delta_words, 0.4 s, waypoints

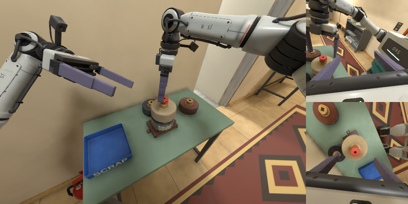R 47 277 399, -7 100 -5, -21 -6 -98, 128. L -89 156 249, 91 32 -26, -10 -43 -90, 128. Base. Head -7 41. Camera 557, 0 66 75, 100 0 0

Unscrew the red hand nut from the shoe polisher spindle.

R right 17 up 7 away 13 tipaway 2 cw 5 tipright 4 L right 0 B500500500 E499500
